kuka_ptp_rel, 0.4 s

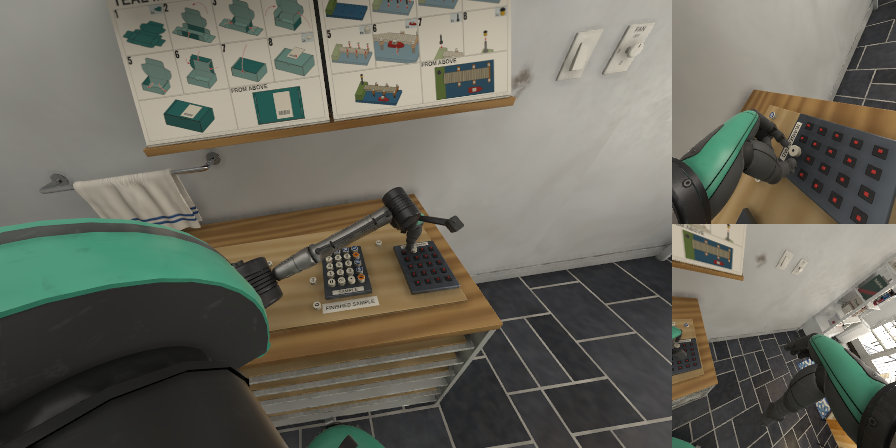R joints 130 29 -71 89 -96 106 -122, 482 -73 1281, 0 0 -100, 100 0 0, 96, tips 15 -12 123, 21 106 124, 4 106 125, -13 107 122, -28 104 102. L joints 33 35 -26 102 18 -80 42, 570 243 807, -1 0 -100, -97 -23 1, 11, tips 16 -28 124, 16 -64 126, 7 -44 64, -10 -43 56, -22 -42 51. Torso joints 225. Base. Head 43 34. Camera 129 60 1284, 51 56 -65, 67 -73 -10

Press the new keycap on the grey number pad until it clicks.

L: PTP_REL {A1 0.43, A2 -0.36, A3 0.36, A4 0.28, A5 2.62, A6 -3.86, A7 -0.61}
L: GRIP(12.4)
L: SET_thumb({thumb_x -0.6, thumb_y -1.3, thumb_z 0.0})
L: SET_index({index_x -0.1, index_y 0.4, index_z -0.9})
L: SET_middle({middle_x -1.0, middle_y 0.0, middle_z 5.0})
L: SET_ring({ring_x 0.1, ring_y 2.7, ring_z 5.8})
L: SET_little({little_x 1.1, little_y 1.4, little_z 4.3})
